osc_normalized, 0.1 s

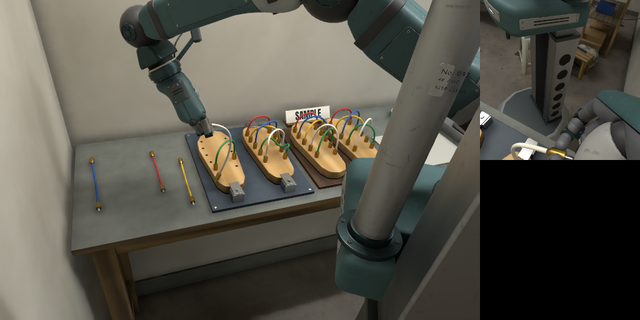R 180 499 188, 47 -21 -86, -77 -58 -27, 1, tips 19 34 106, 19 56 108, 7 45 63. Base. Camera -437 279 612, 77 18 -61, 27 -96 6

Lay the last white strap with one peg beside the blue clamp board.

[0.007, -0.013, 0.000, 0.000, 0.000, 0.000, 1.00, 0.000, 0.009, -0.003, 0.001, -0.006, -0.003, 0.000, 0.000, 0.000, 0.000, 0.000, 0.000]
